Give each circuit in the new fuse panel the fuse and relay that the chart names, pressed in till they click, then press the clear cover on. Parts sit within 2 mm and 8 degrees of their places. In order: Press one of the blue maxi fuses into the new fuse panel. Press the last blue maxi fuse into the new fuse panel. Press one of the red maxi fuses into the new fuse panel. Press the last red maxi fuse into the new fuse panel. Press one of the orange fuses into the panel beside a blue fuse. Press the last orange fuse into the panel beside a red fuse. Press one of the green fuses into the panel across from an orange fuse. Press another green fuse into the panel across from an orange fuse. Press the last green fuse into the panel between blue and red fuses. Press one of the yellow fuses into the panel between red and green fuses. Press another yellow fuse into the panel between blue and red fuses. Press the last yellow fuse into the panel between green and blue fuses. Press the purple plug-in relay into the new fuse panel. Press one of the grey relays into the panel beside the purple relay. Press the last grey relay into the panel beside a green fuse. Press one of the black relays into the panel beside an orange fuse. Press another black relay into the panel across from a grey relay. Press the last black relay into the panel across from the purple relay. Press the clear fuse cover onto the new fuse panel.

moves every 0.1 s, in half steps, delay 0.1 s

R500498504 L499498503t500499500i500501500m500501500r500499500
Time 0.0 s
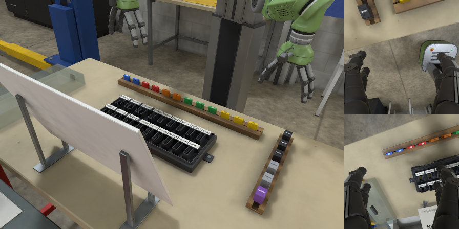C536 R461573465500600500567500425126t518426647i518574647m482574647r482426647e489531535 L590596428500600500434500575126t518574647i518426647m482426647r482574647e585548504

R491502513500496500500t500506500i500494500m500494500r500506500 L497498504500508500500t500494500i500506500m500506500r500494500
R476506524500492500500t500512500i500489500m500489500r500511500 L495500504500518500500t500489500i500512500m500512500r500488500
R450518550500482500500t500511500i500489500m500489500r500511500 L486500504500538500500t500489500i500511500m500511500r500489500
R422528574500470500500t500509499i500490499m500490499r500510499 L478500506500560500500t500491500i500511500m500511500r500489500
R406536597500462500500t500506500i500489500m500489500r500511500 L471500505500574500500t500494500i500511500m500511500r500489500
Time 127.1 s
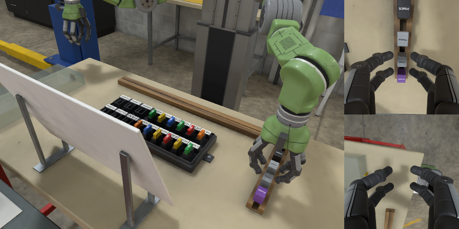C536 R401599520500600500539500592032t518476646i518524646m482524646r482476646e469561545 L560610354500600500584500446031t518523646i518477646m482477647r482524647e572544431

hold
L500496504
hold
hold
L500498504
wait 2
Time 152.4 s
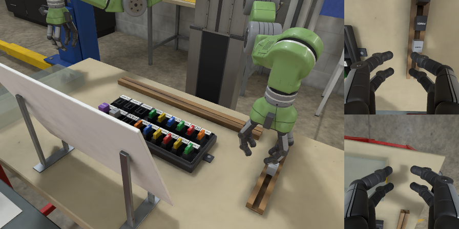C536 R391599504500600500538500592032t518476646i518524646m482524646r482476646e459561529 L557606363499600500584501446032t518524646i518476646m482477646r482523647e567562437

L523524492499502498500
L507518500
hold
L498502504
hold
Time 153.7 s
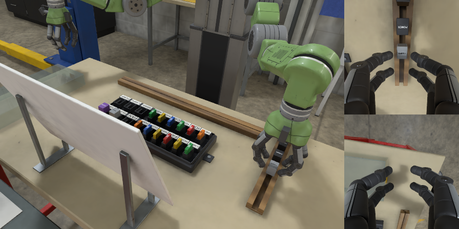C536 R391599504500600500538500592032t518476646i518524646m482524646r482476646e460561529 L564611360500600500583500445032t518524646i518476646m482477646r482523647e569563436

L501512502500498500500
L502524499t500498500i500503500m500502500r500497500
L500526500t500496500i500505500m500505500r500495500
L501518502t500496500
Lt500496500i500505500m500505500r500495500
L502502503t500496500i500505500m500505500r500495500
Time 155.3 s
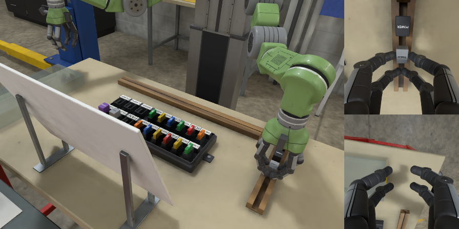C536 R391599504500600500538500592032t518476646i518524646m482524646r482476646e460561529 L564616360500600500584500446019t518518646i518483646m482494647r482506647e569564436

Lt500481491i500527486m500529482r500471482
L501496502t500467479i500545468m500545461r500455461
L501488502t501461473i500551457m500550449r500450449
L501476502
L501462502m500549450
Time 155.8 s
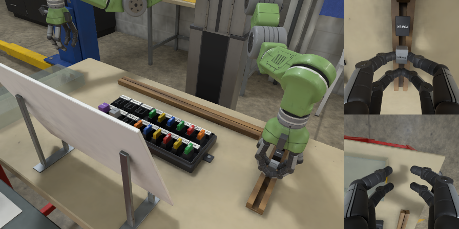C536 R391599504500600500538500592032t518476646i518524646m482524646r482476646e460561529 L564615360500600500584500446015t518515645i518484645m482496645r482504646e569564436

L498450504t499463475
L488444510
L470444519
L443456537
L419468552
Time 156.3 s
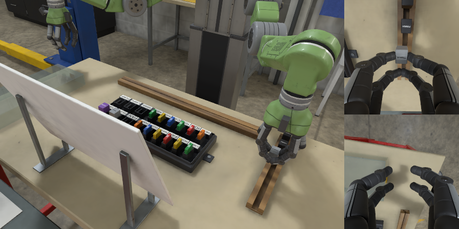C536 R391599504500600500538500592032t518476646i518524646m482524646r482476646e460561529 L561604362500600500584500446015t518515645i518484645m482496645r482504646e568561436

L404484561
L399492564
L399498564
L399500564
L398500563
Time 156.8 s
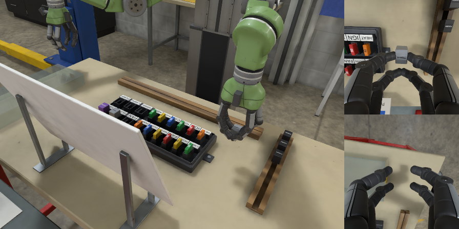C536 R391599504500600500538500592032t518476646i518524646m482524646r482476646e459561529 L535599378500600499584499446015t518515645i518484645m482496645r482504646e558563448

L399500564
L400498563
L400500563
L400500563
L399498564
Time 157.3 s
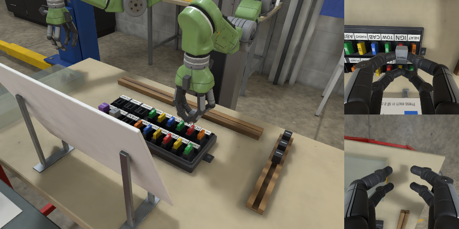C536 R391599504500600500538500592032t518476646i518524646m482524646r482476646e460561529 L511599392501600500584499446015t518515645i518484645m482496645r482504646e550564453

L400498563
L400500563
L404504561
L411508557
L434516542
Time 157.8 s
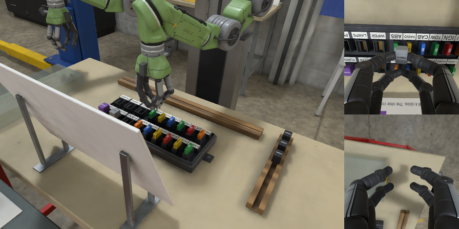C536 R391599504500600500538500592032t518476646i518524646m482524646r482476646e460561529 L484600408501600500584499446015t518515645i518484645m482496645r482504646e538564457

L459520529
L483518514
L498512504
L504506500
L504500500
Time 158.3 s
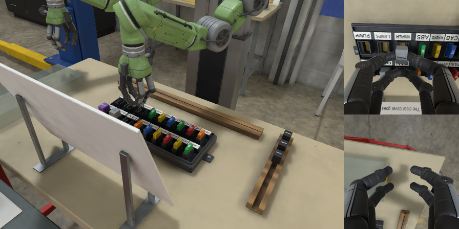C536 R391599504500600500538500592032t518476646i518524646m482524646r482476646e460561529 L474605415500600500584500446015t518515645i518484645m482496645r482504646e533566458

hold
hold
hold
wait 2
L506498501
hold
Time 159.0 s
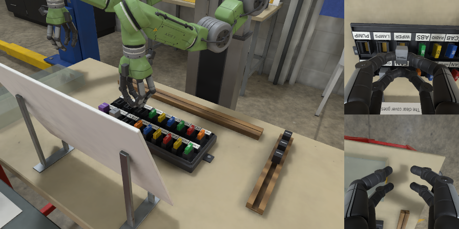C536 R391599504500600500538500592032t518476646i518524646m482524646r482476646e460561529 L474605415500600500584500446015t518515645i518484645m482496645r482504646e533567458

L504498500t501464476i500551457
hold
hold
L503506501499498503500
L504514500500496504500
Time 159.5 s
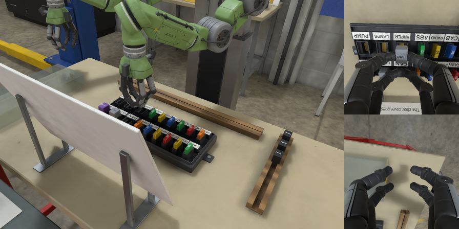C536 R391599504500600500538500592032t518476646i518524646m482524646r482476646e460561529 L474605414500600500584500446015t519515645i518484645m482496645r482504646e533567458

L506518501
L504514500
L503514501
L503514501
hold
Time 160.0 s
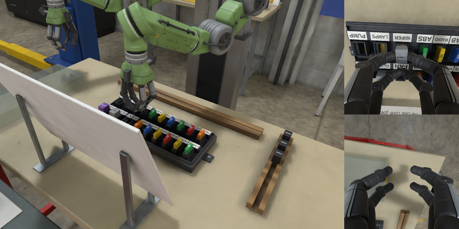C536 R391599504500600500538500592032t518476646i518524646m482524646r482476646e460561529 L474609414498600500585502447015t519515645i518484645m482496645r482504646e535569459

hold
hold
L506512501
L506518501
L504526502
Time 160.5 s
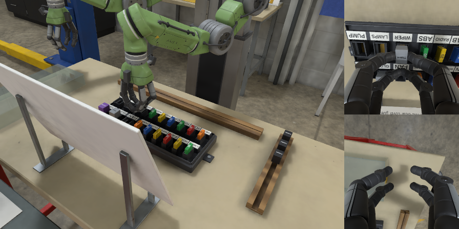C536 R391599504500600500538500592032t518476646i518524646m482524646r482476646e459561529 L474610414498600500585502447015t519515644i518484645m482496645r482504646e535569459

L504530502
L507538503t500463475i500551459
L507544503
L506538501
hold
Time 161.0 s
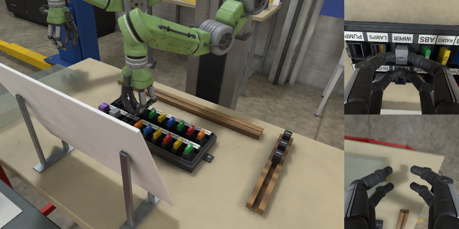C536 R392599505500600500538500592032t518476646i518524646m482524646r482476646e459561529 L474612414497600500585502447014t519515644i518484644m482496645r482504646e535570458

hold
hold
L506520501t500479491i500530485m500531480r500469480
L506506501t500499500i500501501m500501500r500499500
L506504501t500501500i500500501m500499500r500501500
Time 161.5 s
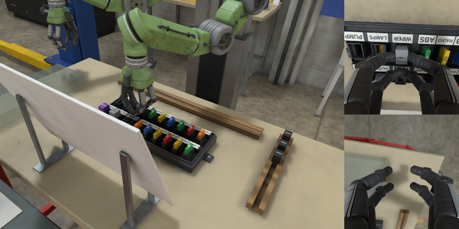C536 R391599504500600500538500592032t518476646i518524646m482524646r482476646e459561529 L474612414498600501585502447016t518516644i518484644m482495646r482505646e534570458

L506502501t500501499i500499500
L505496504t500501499m500499499r500501499
L505488504t500502500i500499499m500499499r500501499
L505478504t500506501i500496500m500492500r500508500
L507470500t500507502i500495501m500490500r500510500
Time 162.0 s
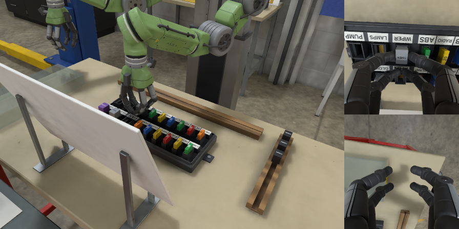C536 R391599504500600500538500592032t518476646i518524646m482524646r482476646e459561529 L474611414498600500585502447022t519519644i518481645m482492646r482508646e535570459

L517464494t500507502i500494502m500486501r500514501
L533466484t500503501i500497501
L563478472t500500501i500500501
L590492462t500498501m500497500
L608498453t500498501
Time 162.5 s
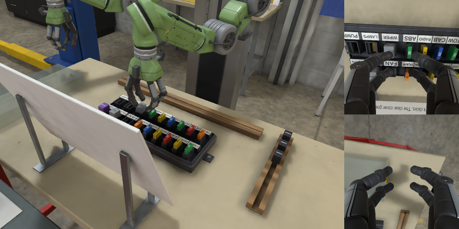C536 R391599504500600500538500592032t518476646i518524646m482524646r482476646e459561529 L483604410498600500585502447034t519525646i518476647m482478647r482522647e538568458

L611500451
L614500451501502497500t500499500
L613500450
L611500451
L611500451
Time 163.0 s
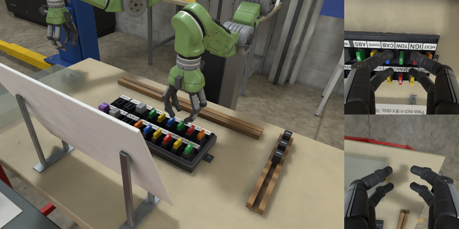C536 R391599504500600500538500592032t518476646i518524646m482524646r482476646e459561529 L514604396498600501584502446031t519524647i518477647m482477647r482523647e554569457

L611500451
L613500450
L613500450
L611500451498500497500
L611500451
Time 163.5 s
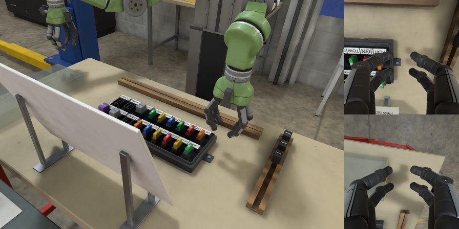C536 R391599504500600500538500592032t518476646i518524646m482524646r482476646e459561529 L540604384498600501584502446031t519524647i518477647m482477647r482523647e561568454

L609500452
L606506454499502498500
L600512455
L577522468
L551526479
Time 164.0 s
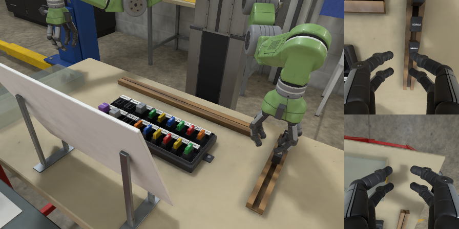C536 R391599504500600500538500592032t518476646i518524646m482524646r482476646e459561529 L566606372499600500584501445031t519524647i518477647m482477647r482523647e570566446

L523524492
L506516498
L499508503
L499502503
hold
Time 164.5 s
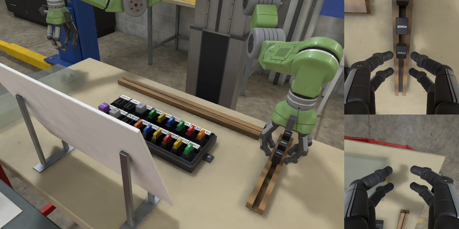C536 R391599504500600500538500592032t518476646i518524646m482524646r482476646e459561529 L571611370500600500584500445031t519524647i518477647m482477647r482523647e572568445

hold
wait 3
L499500503
hold
L499498503
hold
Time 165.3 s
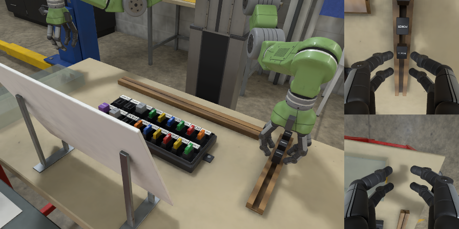C536 R391599504500600500538500592032t518476646i518524646m482524646r482476646e459561529 L571611370500600500584500445031t519524647i518477647m482477647r482523647e572568445

hold
L501512502
L503524501t500497500i500503500m500503500r500497500
L503526501t500495500i500505500m500505500r500494500
L501518502t500495500i500505500m500505500
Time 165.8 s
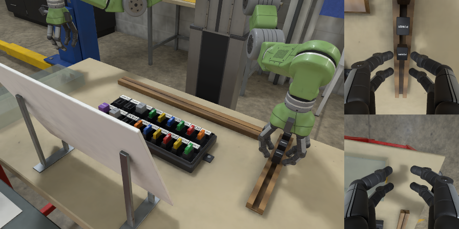C536 R391599504500600500538500592032t518476646i518524646m482524646r482476646e459561529 L571614370500600500584500445028t519522647i518478647m482478647r482522647e572570445

Lt500495500i500506500m500505500r500494500
Lt500495500i500506500m500505500r500494500
L501498502t500499500i500501500m500505500r500494500
Lm500505500r500494499
Lt500500499m500505500r500494500
